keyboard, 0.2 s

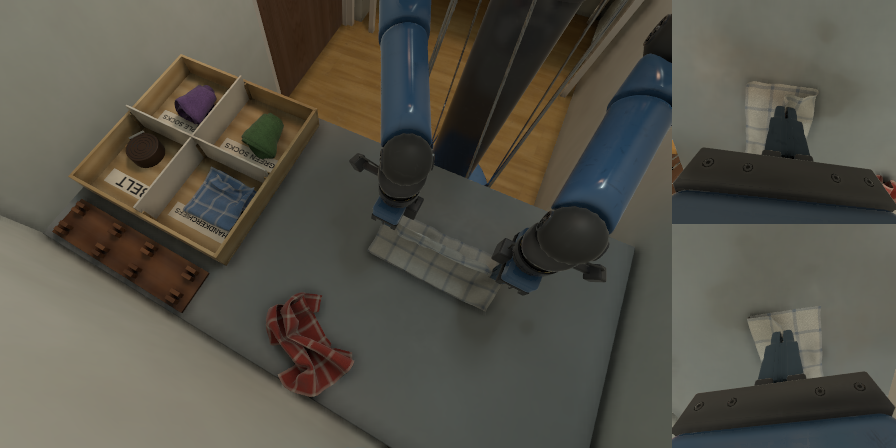R 84 644 269, 0 100 0, 50 0 87, 2. L 288 645 151, 0 100 1, -50 1 -86, 2. Base. Camera 731, -4 93 37, 100 4 0

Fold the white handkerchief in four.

R> d5 f14 w9 x2 L> d5 f14 w9 x2
